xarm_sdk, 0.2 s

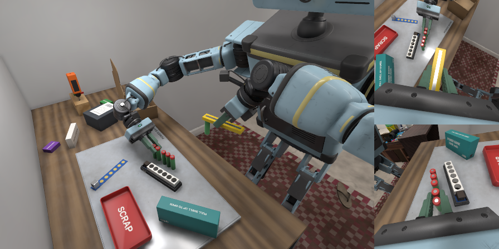R 504 -259 70, -24 80 -55, 96 29 1, 17. L 360 -68 241, 17 -55 -82, -96 -28 -1, 24. Base. Camera 736 298 591, -46 -68 -57, -81 58 -3
right.set_servo_cartesian([504.4, -259.5, 69.8, 179.4, -56.4, 107.2])
right.set_gripper_position(132)
left.set_servo_cartesian([360.1, -67.7, 241.0, -179.6, -35.2, -73.7])
left.set_gripper_position(188)
base.move(0.0, 0.0, 0.0)

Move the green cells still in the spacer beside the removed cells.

right.set_servo_cartesian([504.3, -259.4, 64.9, 179.3, -56.2, 107.3])
right.set_gripper_position(88)
left.set_servo_cartesian([359.6, -67.8, 241.5, -179.5, -35.3, -73.7])
left.set_gripper_position(112)
base.move(-0.1, -0.1, 0.0)
